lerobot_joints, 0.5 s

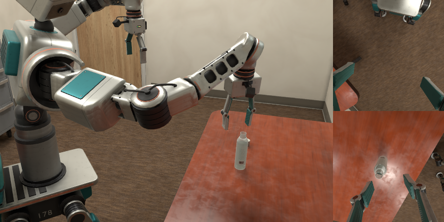R joints 102 64 -64 75 138 -133 -19, 629 -556 184, 7 13 -99, -98 22 -4, 72. L joints 134 10 -88 93 -102 116 -135, 496 -8 282, 0 0 -100, 0 100 0, 144. Torso joints 165. Camera -41 -1330 700, 42 80 -43, 89 -46 -1
{"right_j1.pos": 101.7, "right_j2.pos": 64.3, "right_j3.pos": -64.4, "right_j4.pos": 74.5, "right_j5.pos": 137.6, "right_j6.pos": -132.7, "right_j7.pos": -18.5, "right_grip.pos": 50, "left_j1.pos": 133.6, "left_j2.pos": 10.0, "left_j3.pos": -88.4, "left_j4.pos": 92.6, "left_j5.pos": -102.0, "left_j6.pos": 116.4, "left_j7.pos": -134.7, "left_grip.pos": 100, "t1.pos": 164.7}

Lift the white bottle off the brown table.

{"right_j1.pos": 105.0, "right_j2.pos": 57.4, "right_j3.pos": -67.7, "right_j4.pos": 66.7, "right_j5.pos": 134.8, "right_j6.pos": -140.1, "right_j7.pos": -17.1, "right_grip.pos": 50, "left_j1.pos": 133.6, "left_j2.pos": 10.1, "left_j3.pos": -88.4, "left_j4.pos": 92.5, "left_j5.pos": -101.9, "left_j6.pos": 116.5, "left_j7.pos": -134.7, "left_grip.pos": 100, "t1.pos": 164.7}
